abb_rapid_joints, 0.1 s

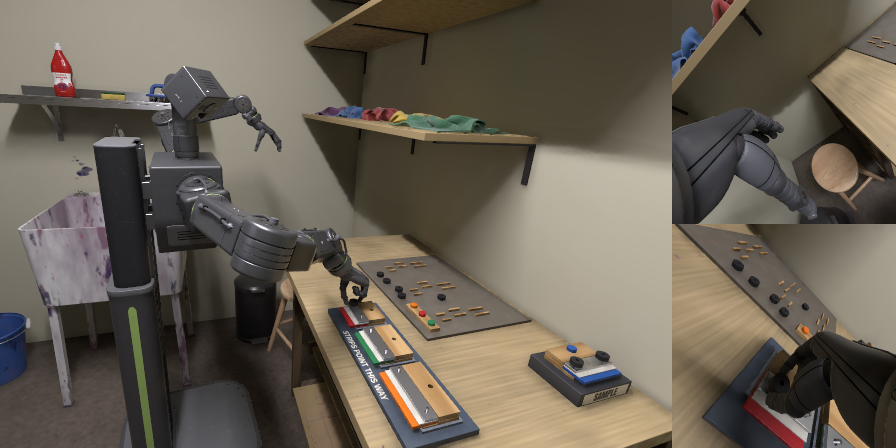R joints 99 80 -120 130 41 -55 70, 441 -297 58, 0 0 -100, 100 -2 0, 16, tips 13 20 104, 13 59 105, 5 37 59, -8 35 53, -18 33 48. L joints 39 119 -16 109 115 -69 10, 378 449 372, 0 0 -100, -100 0 0, 81, tips 13 10 103, 18 -89 104, 3 -90 105, -11 -90 102, -24 -88 86. Torso joints 668. Base. Camera 27 -1065 559, 39 87 -31, 92 -40 6
T_ROB_R: MoveAbsJ [98.8,80.1,-119.6,130.5,41.0,-54.8,69.8], vmax, fine, tool0;
T_ROB_R: g_MoveTo 15.7;
T_ROB_R: Set_thumb [12.7,20.0,104.1];
T_ROB_R: Set_index [12.6,59.3,105.4];
T_ROB_R: Set_middle [5.2,37.3,58.6];
T_ROB_R: Set_ring [-8.2,35.4,52.5];
T_ROB_R: Set_little [-18.1,33.3,47.5];
T_ROB_L: MoveAbsJ [38.7,119.0,-15.7,108.9,114.7,-69.3,9.9], vmax, fine, tool0;
T_ROB_L: g_MoveTo 80.6;
T_ROB_L: Set_thumb [12.6,10.4,103.3];
T_ROB_L: Set_index [17.7,-89.1,104.2];
T_ROB_L: Set_middle [3.4,-89.6,105.2];
T_ROB_L: Set_ring [-10.5,-90.1,102.1];
T_ROB_L: Set_little [-23.6,-87.9,85.7];
Set_torso [667.9];
Set_base [0.0,0.0,0.0];

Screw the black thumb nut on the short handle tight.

T_ROB_R: g_MoveTo 12.3;
T_ROB_R: Set_thumb [-0.3,23.0,104.1];
T_ROB_R: Set_index [24.6,55.3,105.4];
T_ROB_R: Set_middle [5.1,37.3,58.7];
T_ROB_R: Set_little [-17.9,33.3,47.7];
